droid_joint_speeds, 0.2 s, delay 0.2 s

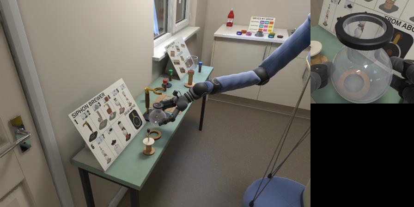R joints 29 8 -58 90 -5 -42 124, 818 301 109, 66 56 -50, 64 -77 0, 82, tips 0 -54 176, 15 50 178, -15 51 178. Torso joints 820. Base. Camera 423 1225 775, 36 -79 -50, -91 -41 0

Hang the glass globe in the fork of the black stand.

[-0.11, 0.29, 0.09, 0.34, -0.01, -0.12, 0.05, 0.56, 0.000, 0.000, 0.000, 0.000, 0.000, 0.000, 0.000, 0.000, 0.000, 0.004, 0.000, 0.000, 0.00]
